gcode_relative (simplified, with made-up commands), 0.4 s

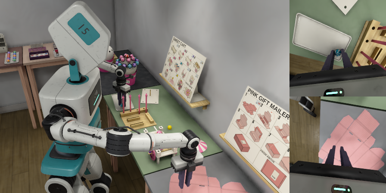R 583 -224 108, 0 0 -100, 89 45 0, 20. L 173 498 34, 0 0 -100, 80 -61 0, 29. Base. Camera 481 -1050 1054, -8 85 -52, 99 10 1

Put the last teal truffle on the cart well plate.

T2 G91 G1 X1.4 Y-2.9 Z54.6 A0.1 B-0.2 C-4.2 S28.0
